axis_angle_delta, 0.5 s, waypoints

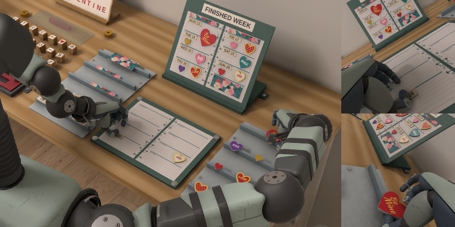R 610 -340 14, 4 26 -96, 85 49 17, 33, tips 13 8 92, 13 70 93, 5 37 63, -8 34 56. L 449 23 5, 7 -38 -92, -99 8 -11, 7, tips 14 -25 91, 15 -54 92, 5 -36 62, -8 -34 55. Base. Camera -338 -545 1011, 63 34 -70, 47 -88 0

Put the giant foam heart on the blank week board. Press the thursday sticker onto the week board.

right position: -0.2 -0.1 -1.0; gripper: 3.3; thumb: 0.0 0.0 0.0; index: 0.0 0.0 0.0; middle: 0.0 0.0 0.0; ring: 0.0 0.0 0.0
left position: -0.2 4.6 2.5; rotation: 0.32 0.75 -0.58 1.4; gripper: 0.8; thumb: 0.0 0.1 0.0; index: 0.0 0.0 0.0; middle: 0.0 0.0 0.0; ring: 0.0 0.0 0.0
base: 0.0 0.0 0.0
